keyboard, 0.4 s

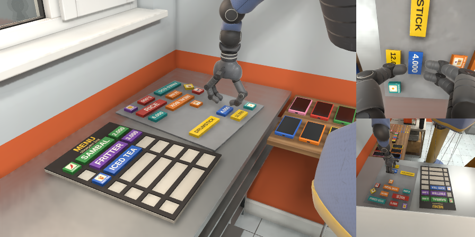R 183 609 1212, -1 100 -1, -82 -1 57, 38, tips 0 -31 159, 15 29 160, -15 29 160. Base. Camera 661, 0 49 87, 100 0 0

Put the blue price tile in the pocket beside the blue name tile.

> d4 f3 w3
